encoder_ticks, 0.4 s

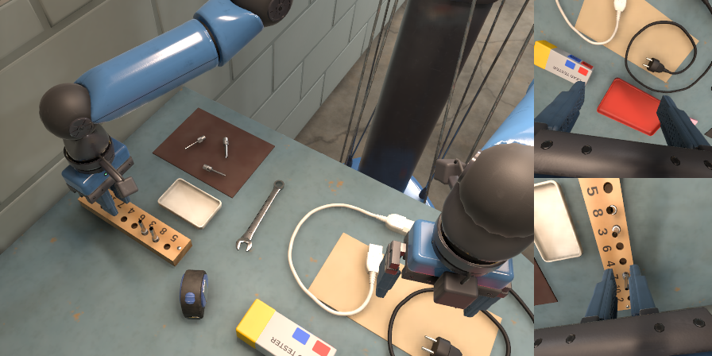R joints 41 23 63 0 -86 69, 453 -535 86, 0 0 -100, 94 -34 0, 20. L joints -28 33 72 0 -105 28, 562 -41 229, 0 0 -100, 0 100 0, 94. Torso joints 845. Base. Camera 799 -189 745, -57 -12 -82, -23 97 1
2511,2311,2761,2051,1073,2834,20,1729,2426,2865,2048,853,2367,94,845,0,0,2048

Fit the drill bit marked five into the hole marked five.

2548,2337,2722,2048,1086,2797,20,1729,2426,2865,2048,853,2367,94,845,0,0,2048
